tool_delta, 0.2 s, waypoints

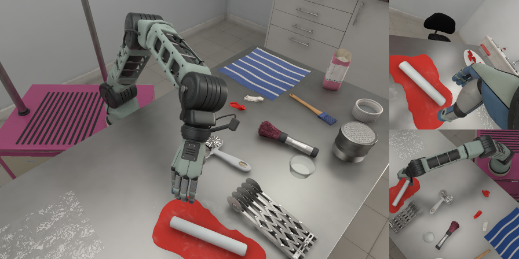R -1 543 364, 0 100 0, -29 0 -96, 64, tips 13 1 105, 18 78 106, 3 77 106, -11 78 102, -23 76 91. Camera 697, 0 71 71, 100 0 0

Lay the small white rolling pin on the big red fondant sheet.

done
